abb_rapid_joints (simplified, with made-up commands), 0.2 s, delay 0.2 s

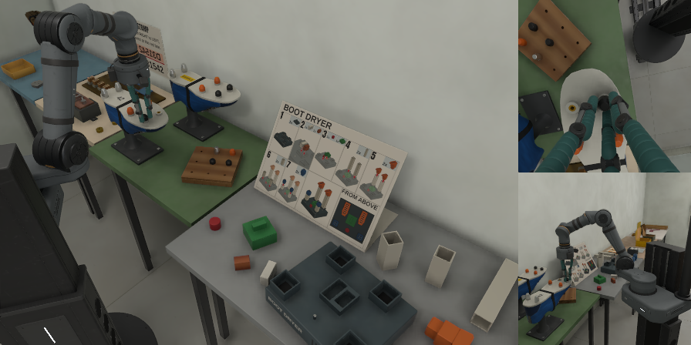R joints 86 -52 19 98 -21 74 -118, 360 -352 247, -1 0 -100, -90 44 0, 22. Torso joints 809. Base. Camera -899 -469 992, 75 -16 -65, -24 -97 -4
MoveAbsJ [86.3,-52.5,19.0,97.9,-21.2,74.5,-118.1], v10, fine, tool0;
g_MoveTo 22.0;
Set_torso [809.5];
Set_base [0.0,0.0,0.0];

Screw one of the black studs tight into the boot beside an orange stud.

MoveAbsJ [86.4,-52.7,19.2,98.0,-21.0,74.1,-73.2], v10, fine, tool0;
g_MoveTo 18.1;
Set_torso [810.6];
Set_base [-0.1,0.1,0.0];
